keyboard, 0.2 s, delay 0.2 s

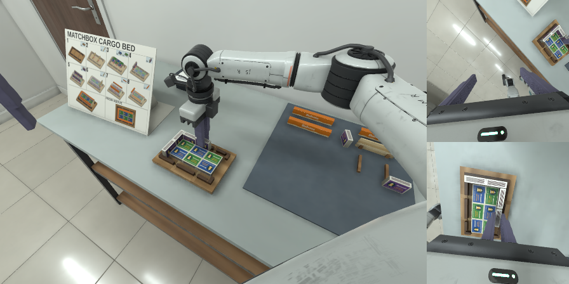R -33 466 425, 0 100 0, 51 0 86, 14. L -380 223 223, 0 100 0, 93 0 38, 128. Base. Head -22 48. Camera 530, 0 74 67, 100 0 0

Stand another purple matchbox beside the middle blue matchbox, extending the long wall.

R> f5 x2
